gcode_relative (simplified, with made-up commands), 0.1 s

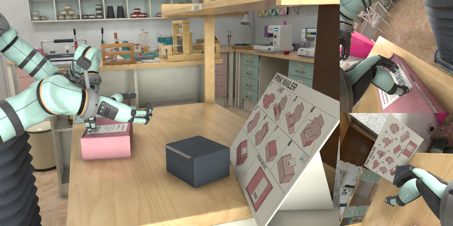R 519 -251 969, 64 77 -1, 64 -54 -55, 39, tips 13 14 105, 17 66 105, 3 65 105. L 390 -14 861, 10 17 -98, 6 98 18, 51, tips 12 -7 104, 18 -72 105, 4 -70 105. Base. Camera 458 -1001 1142, 17 95 -26, 98 -18 -3

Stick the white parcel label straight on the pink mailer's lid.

T1 G91 G1 X0.0 Y0.0 Z0.0 A0.0 B0.0 C0.0 S39.4
T2 G91 G1 X-4.3 Y2.8 Z5.4 A-1.1 B-1.5 C-0.1 S50.4
